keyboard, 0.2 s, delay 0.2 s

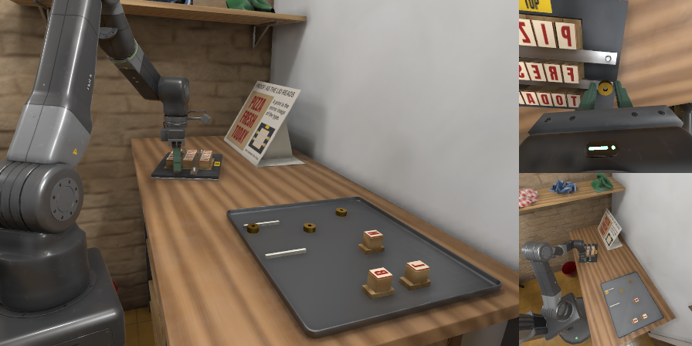R -234 325 1050, 0 100 0, 21 0 -98, 33. Base. Camera 365, 1 31 95, 100 -5 0

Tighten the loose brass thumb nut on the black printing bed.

> f1 q24 x33
